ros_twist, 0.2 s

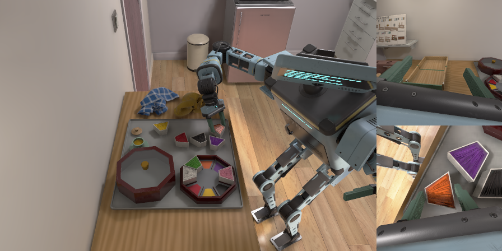R 366 -260 47, -11 42 -90, 97 25 0, 64. L 430 453 388, 97 -25 -7, -26 -92 -30, 110. Base. Camera 954 577 970, -34 -66 -67, -89 45 0

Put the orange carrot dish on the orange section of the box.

right_twist: {linear: {x: -0.003, y: 0.005, z: -0.010}, angular: {x: 0.00, y: 0.00, z: 0.00}}
right_gripper: {position: 0.064}
left_twist: {linear: {x: 0.000, y: 0.000, z: 0.000}, angular: {x: 0.00, y: 0.00, z: 0.00}}
left_gripper: {position: 0.110}
cmd_vel: {linear: {x: 0.000, y: 0.000}, angular: {z: 0.00}}
